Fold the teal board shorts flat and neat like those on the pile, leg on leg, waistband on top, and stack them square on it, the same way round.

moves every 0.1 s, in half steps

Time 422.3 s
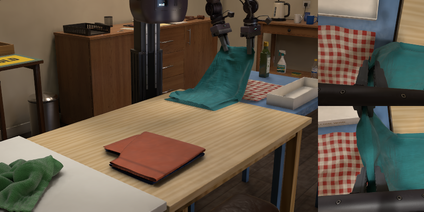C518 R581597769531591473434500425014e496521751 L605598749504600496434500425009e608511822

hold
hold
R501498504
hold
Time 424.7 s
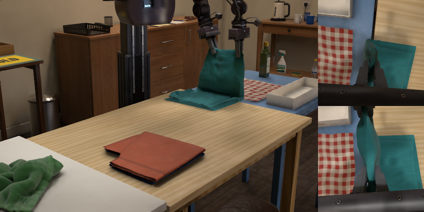C518 R563597749532591473434500425014e479521731 L587598729504600496434500424009e590511803

hold
R500498506500500500504
hold
hold
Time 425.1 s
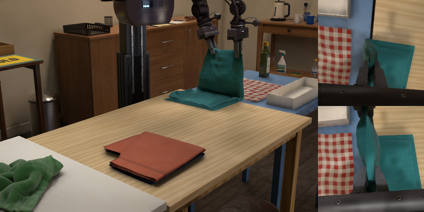C518 R563597749532591473434501425014e479521731 L586598729504600497434500425009e590511803

hold
hold
hold
hold
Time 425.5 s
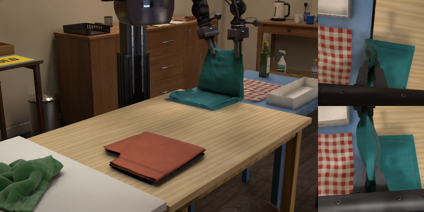C518 R562597749532591473434501425014e479521730 L586598729504600497434500425009e590511803

hold
hold
hold
R492504497 L492504497
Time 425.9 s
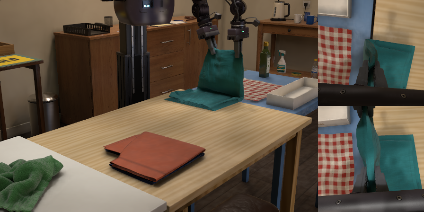C518 R563597749532591473434501425014e479521731 L586598729504600496434500425009e590511803

R487510490 L488508492
R485512489 L485512489
R487514488498500501500 L485514489497500500500
R486516486 L487516488
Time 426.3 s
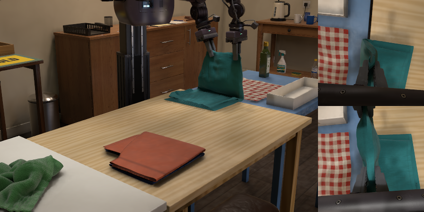C518 R560600746531591473434500425014e477523729 L584601726504600496434500425009e589513800

R484516487497500500500 L484516487
R481518487 L481518484
R480520483498500501500 L480520483497502500500
R482522482 L480522483
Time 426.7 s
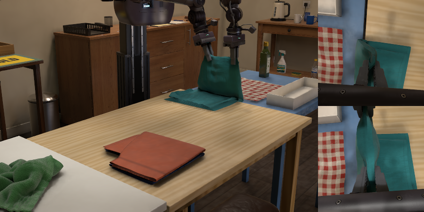C518 R557605743531591471434499425014e474525727 L581605723504600495434499425009e587516797

R480524483 L480524483497500500500
R479526481497500500500 L482524482
R479526481 L479526481
R478526480 L479526481497500500500
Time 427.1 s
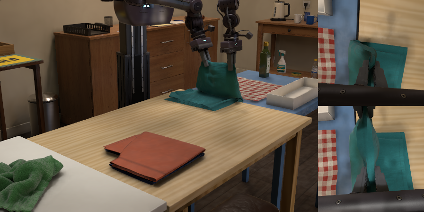C518 R554610739531590470434498425014e470528724 L578611719504600494434498425009e584519793

R478526480 L479528481
R479528481497500500500e484508490 L479528481
R479528481e484506490 L479528481497500500500
R479528478e481508490 L479528481
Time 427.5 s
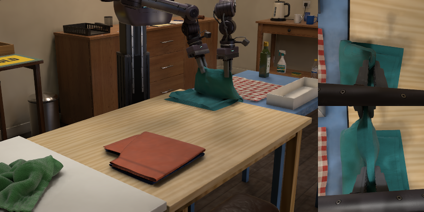C518 R549618734531590469434497425014e466530722 L573618714504600492434497425009e580524788

R478528480 L479528481
R479528481 L479530481
R480530483 L480528483499500498500
R482528482 L480528483
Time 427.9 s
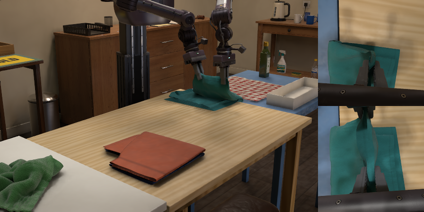C518 R545624729531590469434497425014e462532720 L569625709504600492434497425010e574528784

R482528482 L482528482
R481528484 L481526484
R481526484 L483524486
R484524485 L484524487
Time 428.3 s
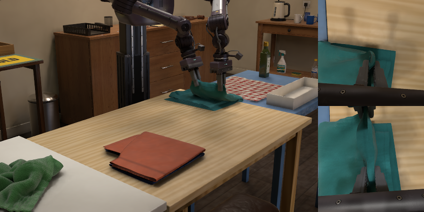C518 R541631725531590469434497425014e458535719 L565631705504600492434497425010e567533780

R486522486 L487524488
R485522489e494506500 L487522488
R485520489 L487520490
R488518489 L489518493
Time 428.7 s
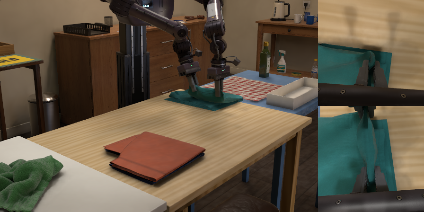C518 R539636722531590469434497425014e456537718 L562637701504600492434497425010e559538776

R489518491 L489516493
R491516492 L490516495
R492512494 L490512498
R493506498 L493504501
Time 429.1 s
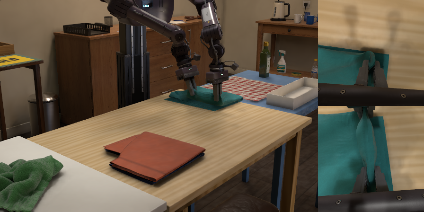C518 R537640719531590469434497425014e454539718 L560641699504600492434497425010e551542774

hold
hold
hold
hold
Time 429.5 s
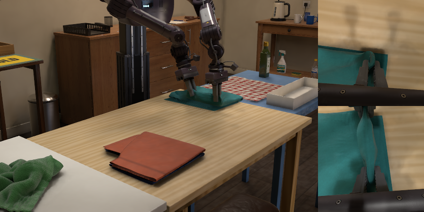C518 R536640719531590469434497425014e454539718 L560641699505600492434497425010e549543774

hold
R501498504
hold
hold
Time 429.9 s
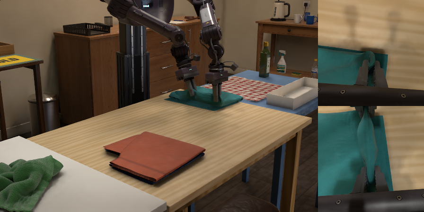C518 R536640720531590469434497425014e454539718 L560641699505600492434497425010e549543774

R500504503497500500528 L499500508498500501533
R498508501 L499504508
R497508500 L498504507
R497504497 L494502505500500500500
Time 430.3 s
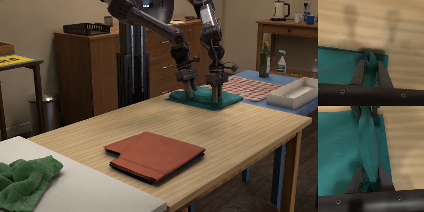C518 R536642719531590468434496425036e454540719 L560642699504600491434496425030e549544774

R496504498 L493500504
R496502498
R497500500 L497498505
hold
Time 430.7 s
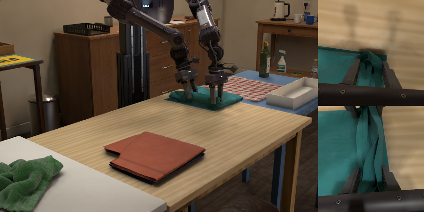C518 R536643719531590468434496425042e454540718 L559643698504600492434496425043e545545774

hold
hold
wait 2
B500499500
B503491500
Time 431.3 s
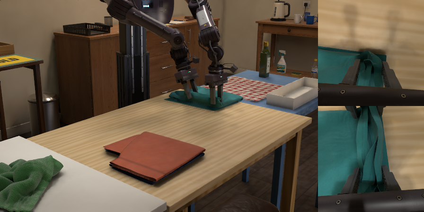C518 R536643719531590468434496425042e454540718 L559643698504600491434496425043e544546773

B508477500
B513464499
B515458499
B513461499
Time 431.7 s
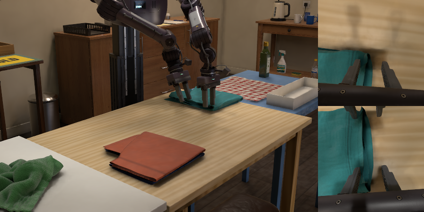C518 R524643705531590468434496425042e444540708 L548643685504600492434496425043e535546763

R500498503 B509472499
B504489500
hold
hold
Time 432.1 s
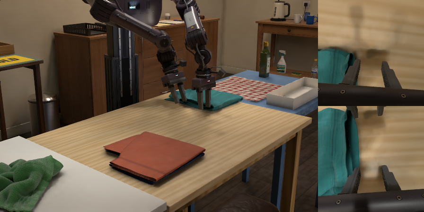C518 R521643702531590468434496425042e439540702 L545643681504600491434496425043e530545757

hold
hold
hold
hold
